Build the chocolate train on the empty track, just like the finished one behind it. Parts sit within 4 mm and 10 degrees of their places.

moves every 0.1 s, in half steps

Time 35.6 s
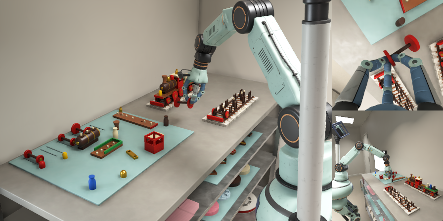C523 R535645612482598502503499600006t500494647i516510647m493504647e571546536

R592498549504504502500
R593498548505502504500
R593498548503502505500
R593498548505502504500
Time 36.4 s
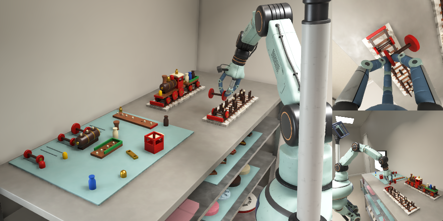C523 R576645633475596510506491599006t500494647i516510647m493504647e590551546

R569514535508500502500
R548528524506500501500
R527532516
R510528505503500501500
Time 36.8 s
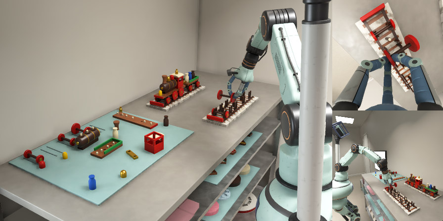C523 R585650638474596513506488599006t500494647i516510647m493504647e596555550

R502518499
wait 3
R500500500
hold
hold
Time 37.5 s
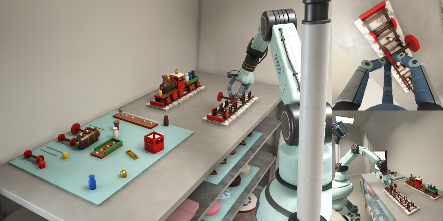C523 R585652638474596514506487599006t500494647i516510647m493504647e596556551

R501510502
R499522503499500498500
R499532503
R501538502
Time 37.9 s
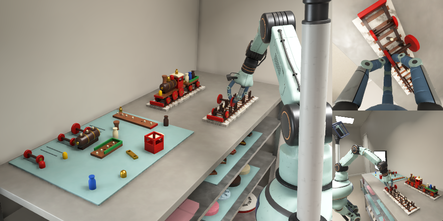C523 R585656638475596513506488599006t500494647i516510647m493504647e596558552

R502534499
R502524499
R500520500
R500518500
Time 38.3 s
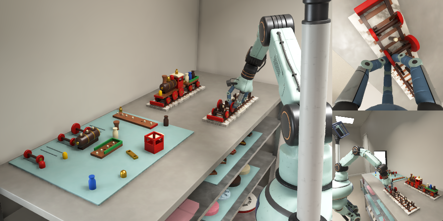C523 R586662638475596513506488599006t500494647i516510647m493504647e596561554

R500510500
hold
hold
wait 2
Rt500502499i495497498m504497498
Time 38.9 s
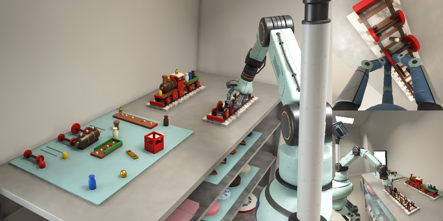C523 R586663638475596513506488599006t500494647i516510647m493504647e596561554

Rt500494500i499499499m497501499
Rt500485500i503501500m489506500
Rt500484500i504502500m487508500
Rt500487500i505503500
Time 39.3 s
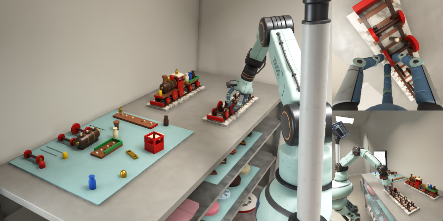C523 R586663638475596514506488599024t500480647i518511647m483510646e596561554

Rt500494500i503502500
Rt500498500m498501500
hold
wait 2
R500486500
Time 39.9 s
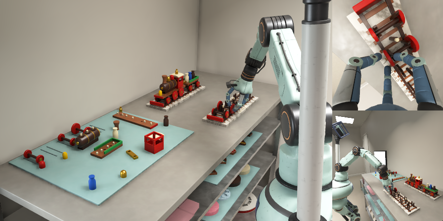C523 R586663638475596513506488599031t500476647i521512647m480512647e596561554

R497472499t500494500i505503500m495503500
R485456495499500498500t500483500i515509500m484509500
R468450487497500499500t500472500i525514500m475515500
R445462475494498499500t500465500i531518500m468518500
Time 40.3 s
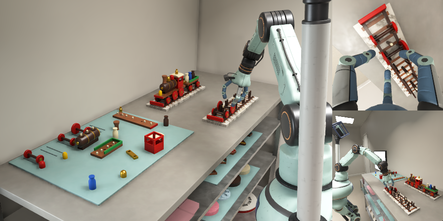C523 R581654636475596512506489599072t500455647i538522647m463522647e595557551

R423478468492498498500t500466500i533519500m467519500
R411492463491498496500
R407498461492498495500t500486499
R405498460493496497500t500493499
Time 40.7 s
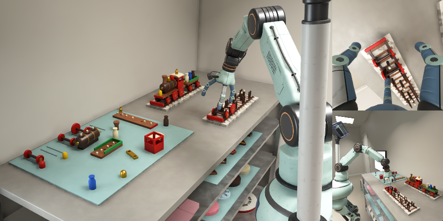C523 R561652628478597507504494600134t500425647i565538647m435538647e585553547

R406498459493496497500
R404498459495496496500t500499500
R406498459497496495500t500501500
R406500459498496497500
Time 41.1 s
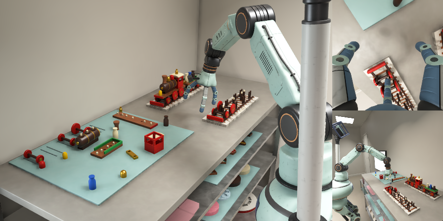C523 R541652619481598503501497600136t500424647i565538647m435538647e575552543

R407500461499496498500
R407498461499496498500
R406498459499496498500
R406498459501496497500
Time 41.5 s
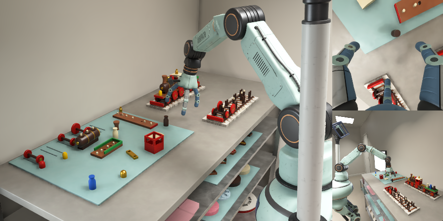C523 R520651610483599502498498600135t500424647i565538647m435538647e565552538

R407498461502496499500
R409498460502496499500
R409498460
R407498461503498501500
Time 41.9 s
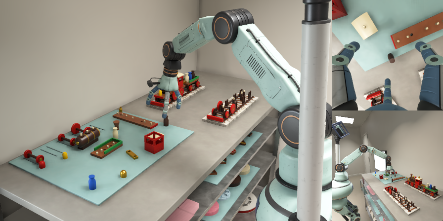C523 R500651601484599503496496600135t500424647i565538647m435538647e556554534

R406500459506498501500
R405498458507498503500
R406498459505498504500
R407498461505498504500
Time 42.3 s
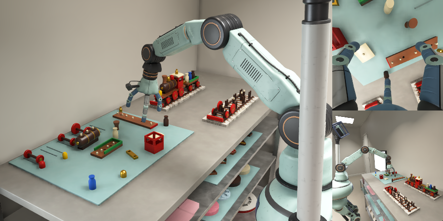C523 R479651592483598507495492600135t500424647i566538647m435538647e547557529

R407498461505500504500
R409498460506500506500
R408498458507500507500
R408498458507500507500
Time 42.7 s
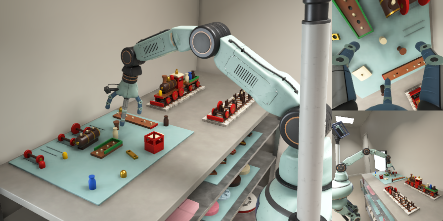C523 R458650583479597512495487599135t500424647i566538647m435538647e537563525

R407498461508502509500
R407500461506502510500
R409498460506502513500
R411498459507504515500
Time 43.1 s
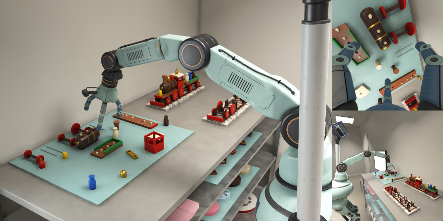C523 R438649574472594517498482598135t500424647i566538647m435538647e529572520

R413498462507504515500
R423500468506504513500
R438500472505502511500
R461506482503502508500
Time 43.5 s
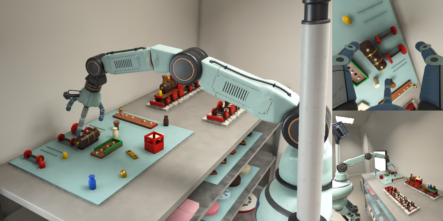C523 R422649568464591521502478598135t500424647i566538647m435538647e522581515

R479514492501502506500
R492510498502500503500
hold
R500500500
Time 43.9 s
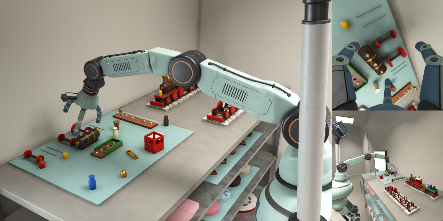C523 R420651567463590522503477597135t500424647i566538647m435538647e521583515

hold
hold
hold
R501512502499500498500
R501524502
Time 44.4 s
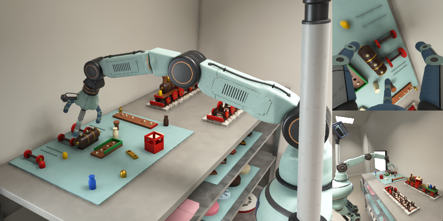C523 R421652567463590522503478597135t500424647i566538647m435538647e520584515

R499538503
R500542500t500506500i496498500m504498500
R500538500t500512500i491495500m509495500
R500526500i491495500m509495500
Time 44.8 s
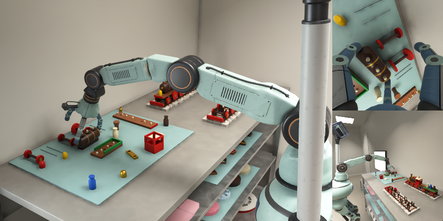C523 R420660567463591522503478598126t500429647i562536647m438536647e520588515

R500516500t500499500i491495499m501499499
Rt500498501i500499500m502496501
Rt500503501i496497501m507492502
Rt500510502i491495502m514490503
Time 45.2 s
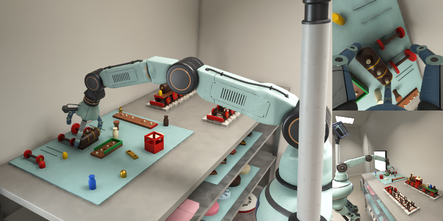C523 R420662567464591522503478598121t500428647i556532647m440536647e519589515

Rt500512502i488494502m514490503
R500500500t500516501i488493500m516488501
Ri492495499m514486500
Rm513484500
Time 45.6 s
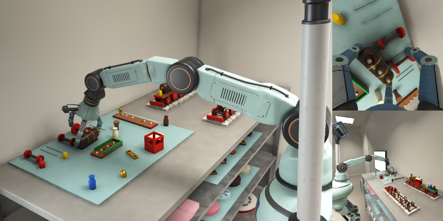C523 R420662567463591521503478598107t500432647i542524648m444538647e520589515

Rt500513501m512482501
hold
hold
Rt500511501i502501500m510483501
R500498500t501508501i505503500m507485501
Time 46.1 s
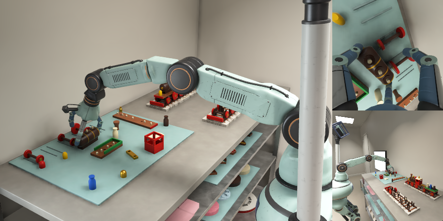C523 R420662567463591521503478598106t500432647i541523648m443537647e520589515

R500490500t501507501i507504500m505487501
R500480500t501507501i507504500m505489501
R500470500t501511501i501500500m510487501
R502464499t501514501i494497500m515485501
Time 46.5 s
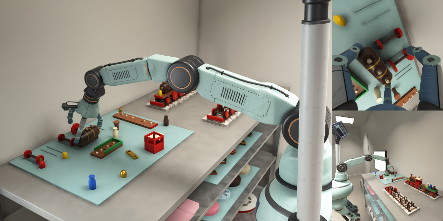C523 R420659568463590522503478597113t500431647i547527648m440535646e520587515

R502466499499500498500t501514501i493496500m516485501
R500474500t501514501
R500488500t501513501m516484501
Rt501513501m515483501
